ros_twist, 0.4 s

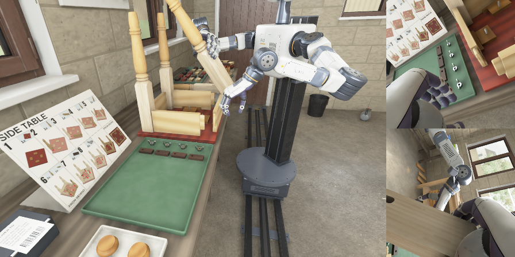R 559 67 1122, 49 40 -77, -31 91 28, 54, tips 16 12 125, 21 81 125, 4 81 126, -13 81 122, -28 80 110. L 582 308 951, -7 0 -100, -86 51 6, 32, tips 15 -23 124, 21 -70 125, 4 -70 125, -12 -71 121, -28 -73 109. Base. Camera 1058 920 1284, -38 -79 -47, -89 45 -3

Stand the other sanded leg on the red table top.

right_twist: {linear: {x: 0.000, y: 0.000, z: 0.000}, angular: {x: 0.00, y: 0.00, z: 0.00}}
right_gripper: {position: 0.039}
right_thumb: {thumb_x: 0.000, thumb_y: 0.000, thumb_z: 0.000}
right_index: {index_x: 0.000, index_y: 0.000, index_z: 0.000}
right_middle: {middle_x: 0.000, middle_y: 0.000, middle_z: 0.000}
right_ring: {ring_x: 0.000, ring_y: 0.000, ring_z: 0.000}
right_little: {little_x: 0.000, little_y: 0.000, little_z: 0.000}
left_twist: {linear: {x: 0.000, y: 0.000, z: 0.000}, angular: {x: 0.00, y: 0.00, z: 0.00}}
left_gripper: {position: 0.032}
left_thumb: {thumb_x: 0.000, thumb_y: 0.000, thumb_z: 0.000}
left_index: {index_x: 0.000, index_y: 0.000, index_z: 0.000}
left_middle: {middle_x: 0.000, middle_y: 0.000, middle_z: 0.000}
left_ring: {ring_x: 0.000, ring_y: 0.000, ring_z: 0.000}
left_little: {little_x: 0.000, little_y: 0.000, little_z: 0.000}
cmd_vel: {linear: {x: 0.114, y: 0.132}, angular: {z: 0.277}}
